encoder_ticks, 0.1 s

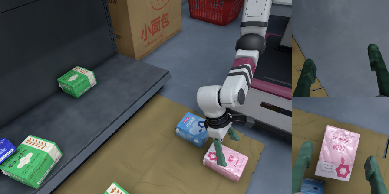R joints 14 -9 75 17 -86 95, 403 -98 98, 0 42 -91, 100 1 0, 100. L joints 24 -8 91 -9 -115 5, 433 198 224, -2 4 -100, 2 100 4, 100. Torso joints 177. Camera 821 -47 683, -54 -51 -67, -62 78 -9
2211,1949,2900,2237,1065,3127,100,2316,1961,3083,1947,739,2106,100,177

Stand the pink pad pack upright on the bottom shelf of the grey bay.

2217,1969,2857,2258,1099,3112,100,2316,1961,3083,1947,739,2106,100,177
